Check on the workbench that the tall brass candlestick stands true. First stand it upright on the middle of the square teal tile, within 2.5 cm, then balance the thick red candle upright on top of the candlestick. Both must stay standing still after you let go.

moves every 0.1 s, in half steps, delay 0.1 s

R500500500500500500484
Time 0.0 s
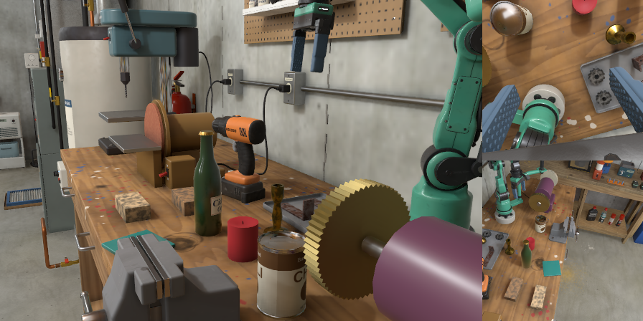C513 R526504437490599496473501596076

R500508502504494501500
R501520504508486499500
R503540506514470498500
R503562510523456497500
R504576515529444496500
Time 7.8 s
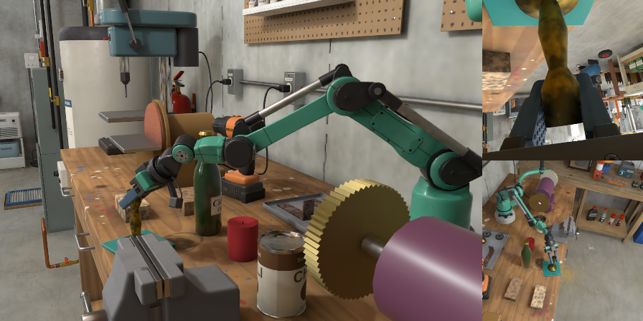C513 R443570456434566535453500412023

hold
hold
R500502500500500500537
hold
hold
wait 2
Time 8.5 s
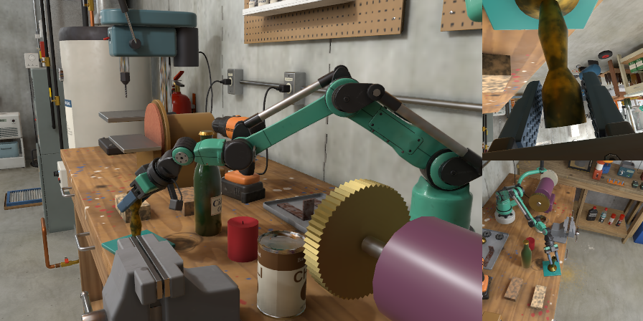C513 R443571456434566535453500412044

hold
R502500500500500500516
R508496497
R515490492
R528482484
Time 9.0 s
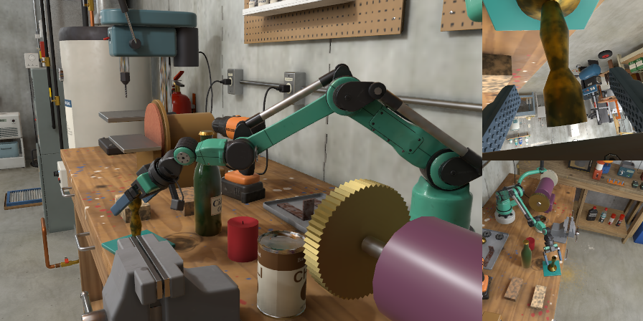C513 R444571455434566535453500412076

R541474477
R550470475
R550470475
R537478479
R524486485
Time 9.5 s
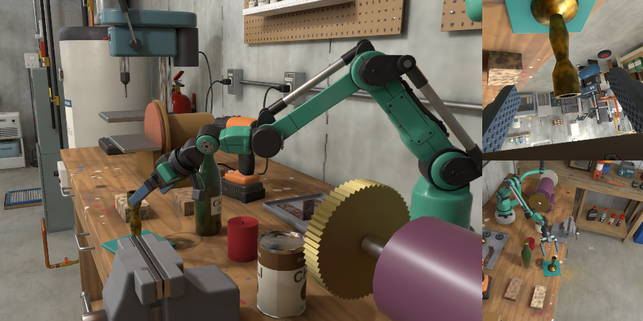C513 R455564449434566535453500412076

R511494493
R504498499
hold
hold
R510500497500490500500
R525502493500480500500
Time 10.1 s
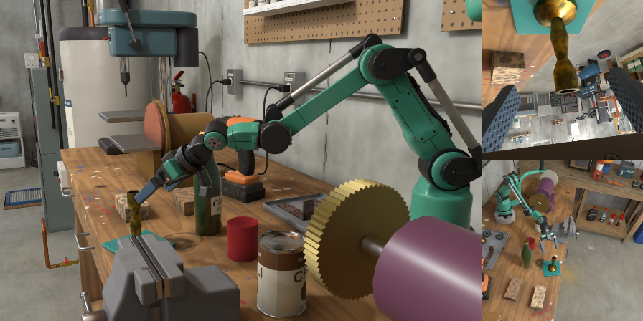C513 R457562448433566535454500411076

R538502489500470500500
R544504486500462500500
R548504486500460500500
R550504489500460500500
R552504491500460500500
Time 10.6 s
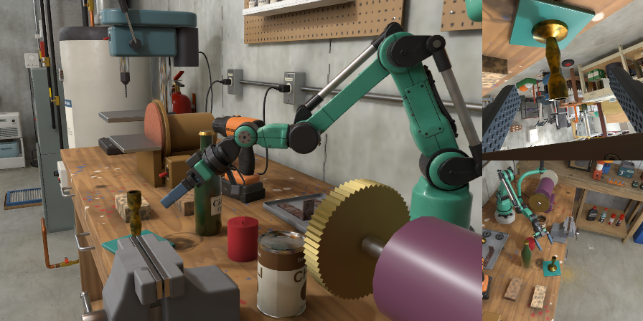C513 R468563445426566513482500402076

R553504493500460500500
R555502495500460500500
R555502499500460500500
R558502502500458500500
R562502506500458500500
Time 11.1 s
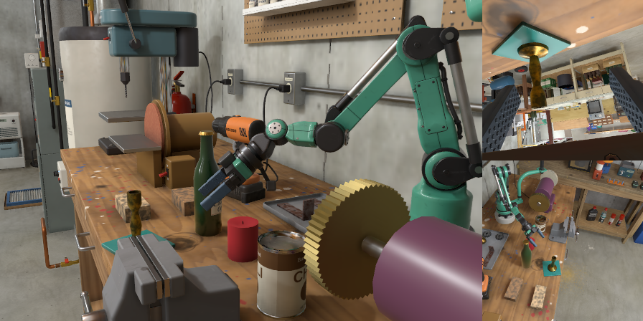C513 R483564444426566486518500402076

R561502508500460500500
R565504513502458502500
R566508519502460502500
R565514525500460500500
R560522533500462498500
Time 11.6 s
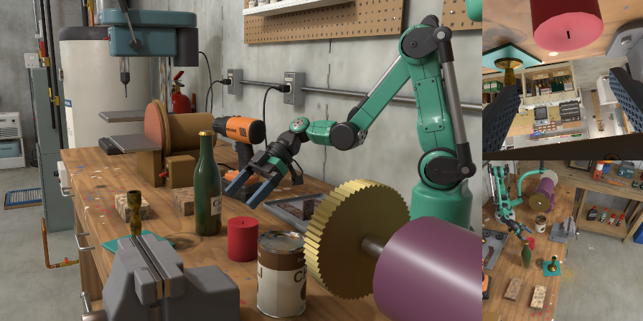C513 R500565448435565461552500415076

R554528536500464500500
R540526532500474500500
R523520521500486500500
R509510509
R504504503500498498500
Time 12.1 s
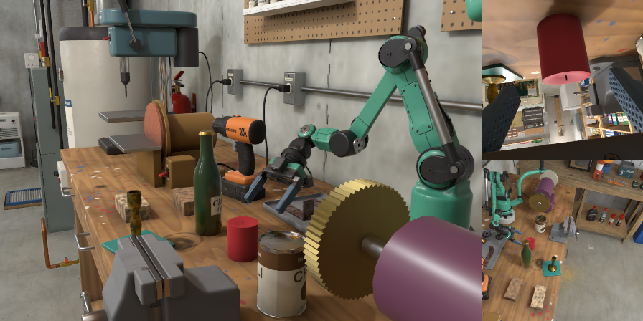C513 R510571455446565447570500429076

hold
hold
R493506495
R484514486500500502500
R471524474497500504500
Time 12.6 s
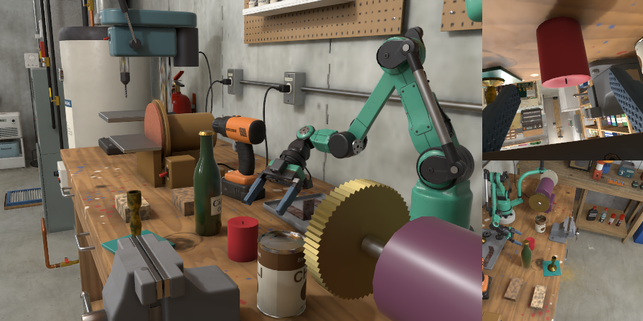C513 R509572454447565446571500429076

R462534465497500504500
R461536462497502504500
R464532465497502504500
R472526472498500502500
R477522477498500502500
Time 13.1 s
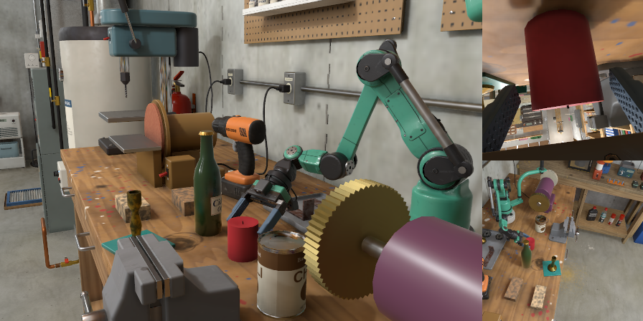C513 R500580445444562445570501429076

R480518481
R486514486
R493508491
hold
hold
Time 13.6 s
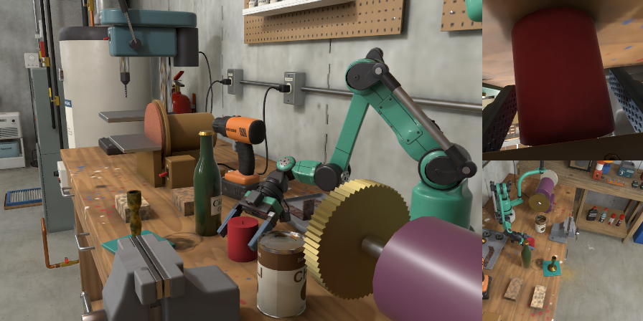C513 R496584442444562445570500429076

R500500500500500500460
R500500500500500500460
R500500500500500500460
hold
R500500500500500500460
R500500500500500500490
R498498500500500500490
R496488499500500500490
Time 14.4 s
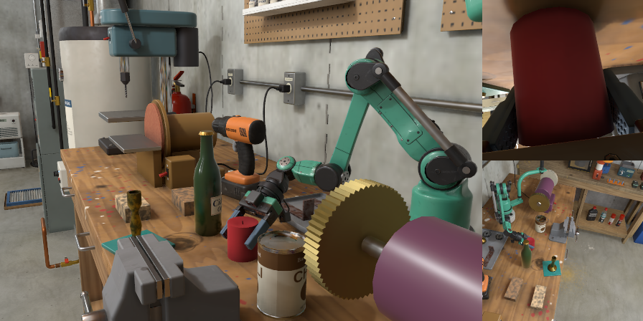C513 R496584442444562445570501429058

R494474499500502500500
R488452498500510500500
R478434497500520500500
R464426497500530500500
R452426495500534500500
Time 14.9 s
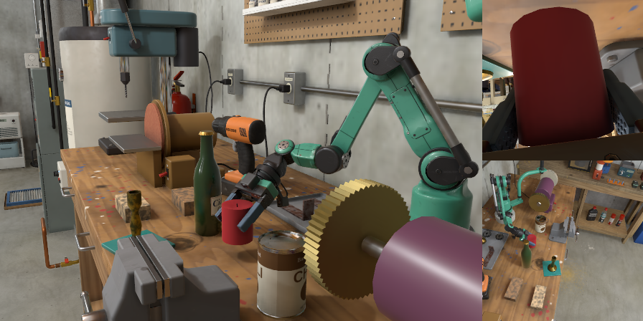C513 R493573441439562451563500422058

R442430498498536500500
R433434501498538502500
R426434506500538502500
R424436510500538500500
R421438517500538500500
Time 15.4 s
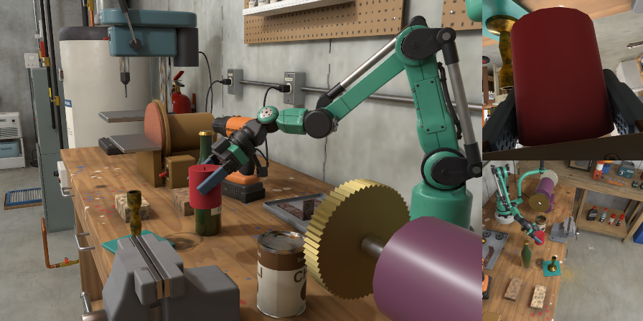C513 R478557441427562471537500407058

R418442523500538500500
R415450531500536502500
R412462536502536502500
R410480540502538500500
R414498541500538500500
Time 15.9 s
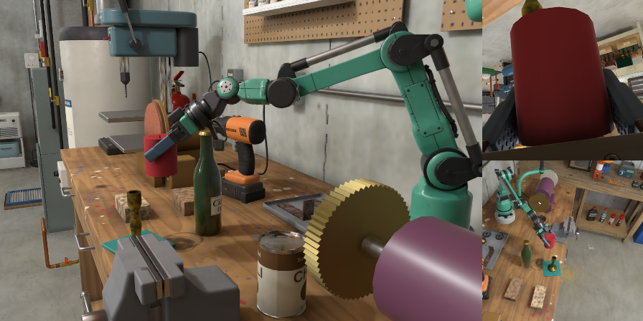C513 R454542448421562499502501400058

R433524535500534500500
R454544526500528500500
R476544515500518500500
R493532507
R502516502
